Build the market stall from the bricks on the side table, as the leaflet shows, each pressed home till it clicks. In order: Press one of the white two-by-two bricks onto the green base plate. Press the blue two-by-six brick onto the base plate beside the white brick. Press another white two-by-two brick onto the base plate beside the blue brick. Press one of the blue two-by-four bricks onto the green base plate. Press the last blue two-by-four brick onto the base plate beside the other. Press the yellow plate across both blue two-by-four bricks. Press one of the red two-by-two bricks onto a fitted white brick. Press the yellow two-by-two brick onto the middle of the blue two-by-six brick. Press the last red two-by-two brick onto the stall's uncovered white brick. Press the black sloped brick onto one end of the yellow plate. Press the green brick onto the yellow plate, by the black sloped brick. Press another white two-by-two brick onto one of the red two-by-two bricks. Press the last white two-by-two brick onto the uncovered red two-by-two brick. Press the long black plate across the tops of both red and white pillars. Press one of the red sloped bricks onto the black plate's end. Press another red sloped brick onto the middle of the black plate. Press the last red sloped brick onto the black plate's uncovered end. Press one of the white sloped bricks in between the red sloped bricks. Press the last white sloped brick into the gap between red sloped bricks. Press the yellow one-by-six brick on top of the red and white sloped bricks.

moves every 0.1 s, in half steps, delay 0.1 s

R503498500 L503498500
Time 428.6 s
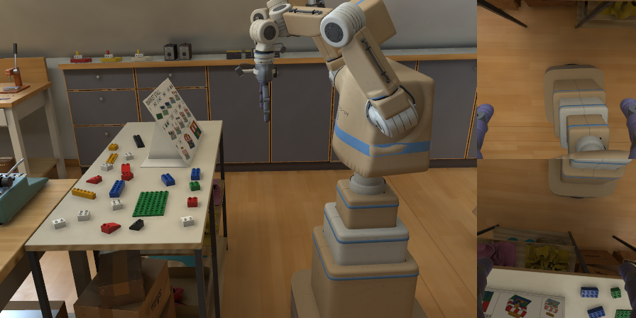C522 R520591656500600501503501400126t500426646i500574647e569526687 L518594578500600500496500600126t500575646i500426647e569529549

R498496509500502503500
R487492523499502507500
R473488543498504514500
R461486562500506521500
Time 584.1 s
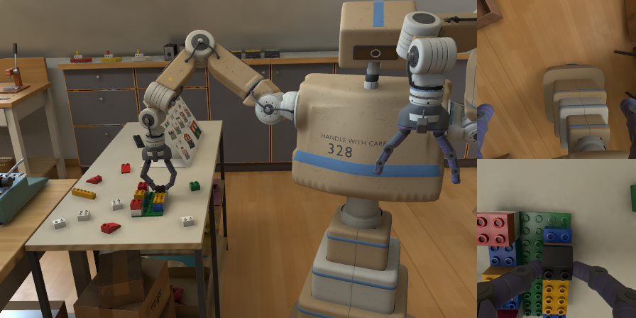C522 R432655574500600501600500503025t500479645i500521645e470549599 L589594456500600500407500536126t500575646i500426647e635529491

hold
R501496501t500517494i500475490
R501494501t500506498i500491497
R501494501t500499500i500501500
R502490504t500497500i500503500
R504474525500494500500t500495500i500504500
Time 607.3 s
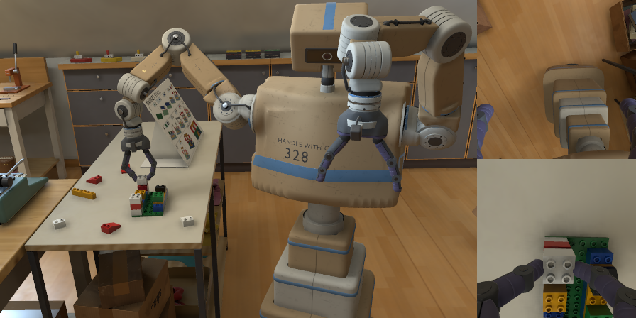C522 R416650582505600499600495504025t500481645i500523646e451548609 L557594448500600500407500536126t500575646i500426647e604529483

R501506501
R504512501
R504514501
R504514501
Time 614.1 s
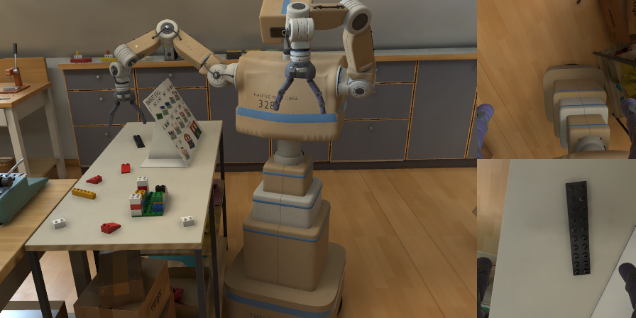C522 R374642713500600500598500519126t500424646i500574646e426550728 L545594583500600500406500535126t500575646i500426647e592529618

Rt500513500i500487500
hold
R506496505500498500500t500511500i500489500
R509496511500496500500t500507500i500488500
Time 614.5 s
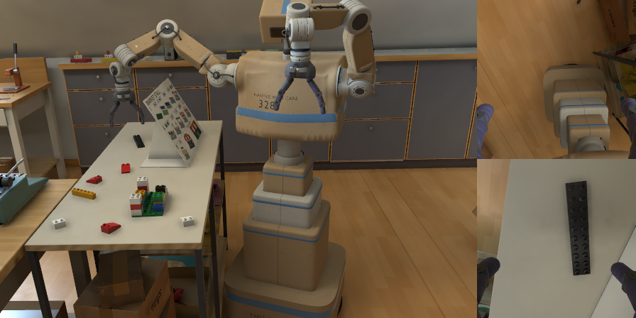C522 R374642713500600500598500519111t500435646i500563647e426550728 L545594583500600500406500535126t500575646i500426647e592529618

R512496514500494500500t500506500i500488500
R514496515500494500500t500505500i500488500
R515498516500492500500t500506500i500488496
R517498518499492501500t500507500i500488492
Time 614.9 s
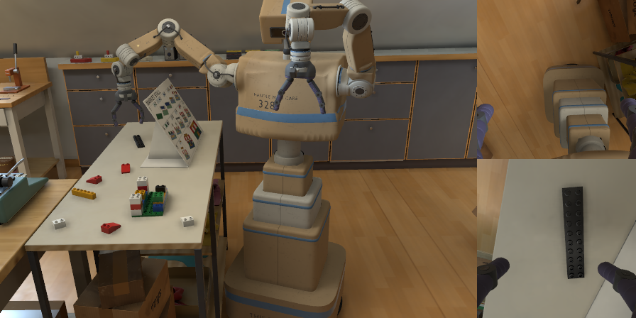C522 R376642716501600500597499523089t500444646i500550647e427549729 L545594583500600500406500535126t500575646i500426647e592529618

R515498519499492501500t500508500i500486485
R514496518500492500500t500509499i500490488
R515500516500492500500t500509495i500497493
R515506516500492500500t500509491i500499497
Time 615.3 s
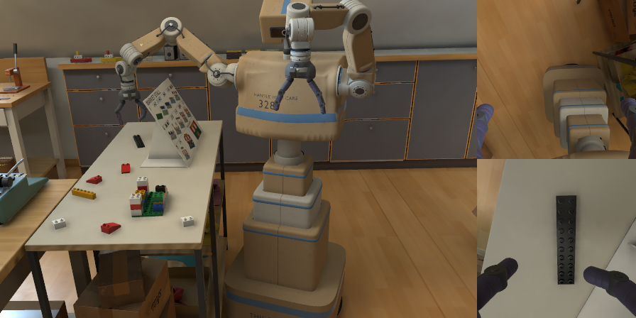C522 R379643719500600500596500529062t500453646i500532633e430548733 L545594583500600500406500535126t500575646i500426647e592529618

R512524514500494500500t500509489
R509544511500496500500t500509491
R506560508t500508499i500492498
R504566504t500498502i500500501
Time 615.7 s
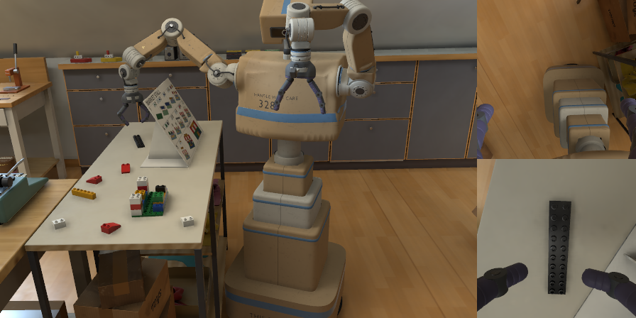C522 R381648722500600500594500534049t500466634i500531630e430551735 L545594583500600500406500535126t500575646i500426647e592529618

R504556501t500500497i500501501
R504542501t500497498
R503522500t500502495i500502500
hold
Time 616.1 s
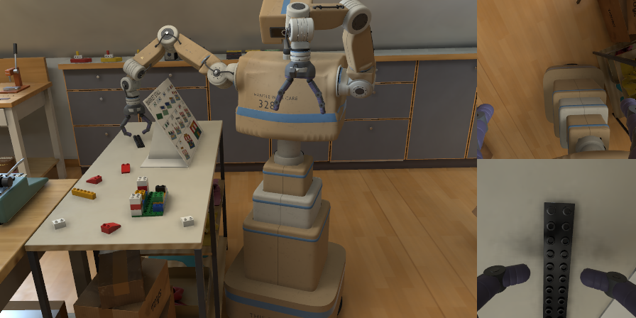C522 R381661723500600500594500534046t500467633i500530631e426557736 L545594583500600500406500535126t500575646i500426647e592529618

hold
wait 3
R503496503
hold
hold
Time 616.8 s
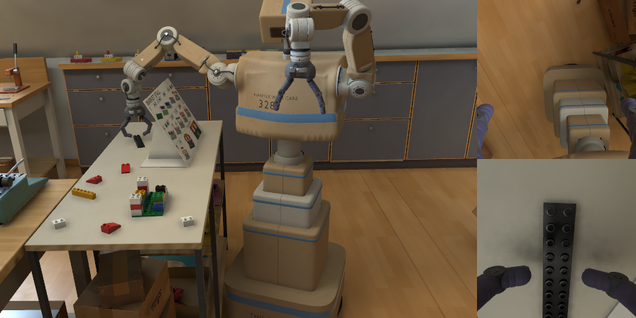C522 R381662723500600500594500534046t500469630i500531631e426558736 L545594583500600500406500535126t500575646i500426647e592529618

R503514500i500497500
R503528500t500503500i500495500
R501524501i500495500
R503512503t500506500i500495500
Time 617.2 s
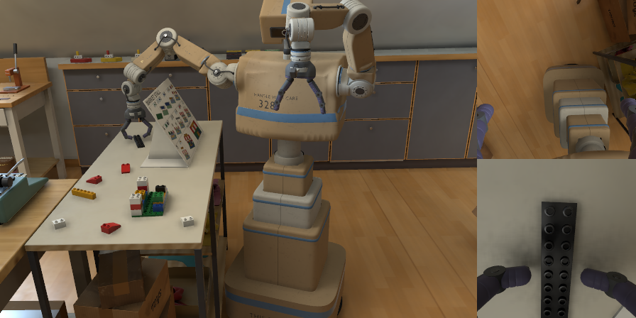C522 R381666723500600500594500534043t500469630i500529631e424560736 L545594583500600500406500535126t500575646i500426647e592529618

Rt500506500i500495500
R503498500i500495500
Rt500503500i500495500
R501498501t500502500i500495500
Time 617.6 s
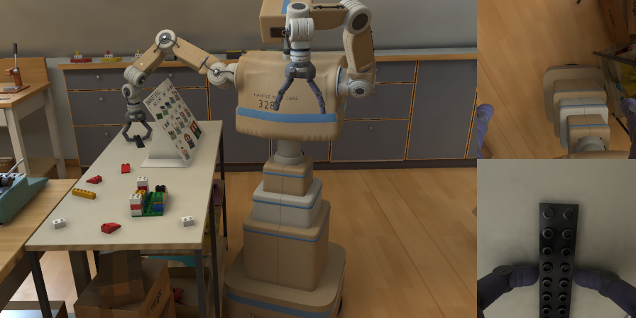C522 R381668723500600500594500534030t500476630i500523631e424561736 L545594583500600500406500535126t500575646i500426647e592529618

Rt500498500i500499500
Rt500500499i500497498
Rt500501498i500495497
hold
Rt500504499i500495499
hold
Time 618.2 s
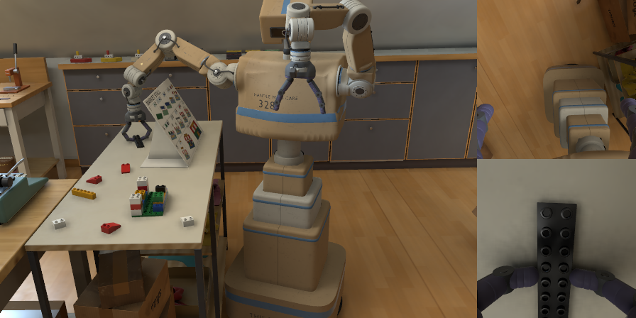C522 R381668723500600500594500534026t500477629i500519630e424561736 L545594583500600500406500535126t500575646i500426647e592529618

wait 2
R503494503
R503486503
R503470500
R503452500i500494498
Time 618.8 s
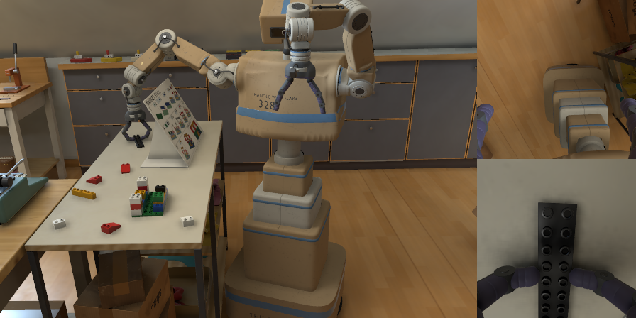C522 R381667723500600500594500534026t500477630i500519630e424560736 L545594583500600500406500535126t500575646i500426647e592529618

R503434500
R503424500
R503436503
R501458501
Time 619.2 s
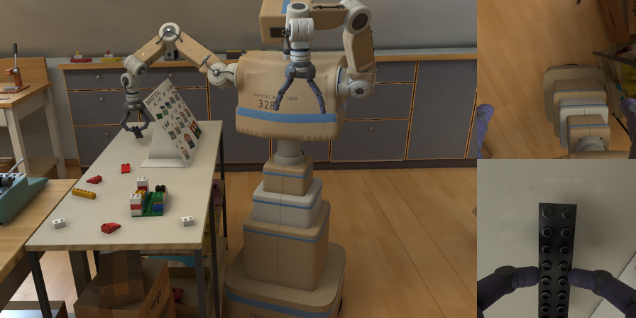C522 R381654723500600500594500534024t500477630i500518630e429553736 L545594583500600500406500535126t500575646i500426647e592529618

R501478501
hold
hold
R503496500
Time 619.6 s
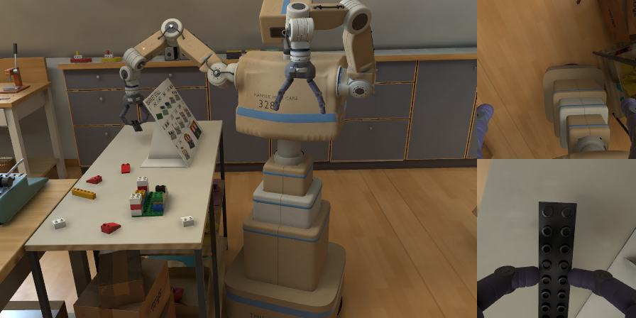C522 R381649723500600500594500534024t500477630i500518630e430550735 L545594583500600500406500535126t500575646i500426647e592529618

hold
B504501504
B512503511
B521506519
B528509526
